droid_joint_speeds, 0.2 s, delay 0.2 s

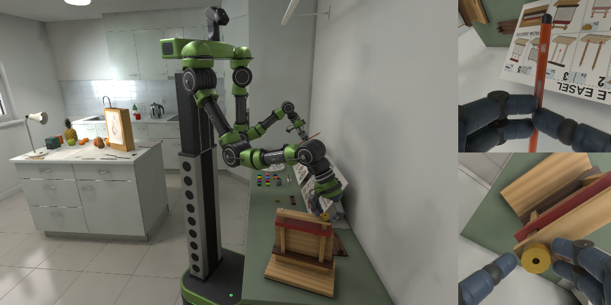R joints 18 32 77 6 -74 -170, 684 -373 1127, -2 22 -98, -92 39 10, 32, tips 0 -25 145, 12 24 146, -12 24 147. L joints 25 -8 137 0 -95 -99, 468 300 1194, 58 -43 -69, 10 88 -47, 0, tips 0 7 128, 12 -7 130, -12 -7 130. Torso joints 829. Base. Camera 773 -1192 1618, -47 83 -32, 88 48 -3

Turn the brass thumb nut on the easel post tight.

[-0.01, -0.02, 0.01, -0.04, 0.01, 0.07, 0.81, 0.000, 0.024, 0.000, 0.000, -0.022, -0.003, 0.000, -0.025, -0.001, 0.00, 0.00, 0.00, 0.00, 0.00, 0.00, 1.00, 0.000, 0.000, 0.000, 0.000, 0.000, 0.000, 0.000, 0.000, 0.000, 0.000, 0.000, 0.000, 0.00]
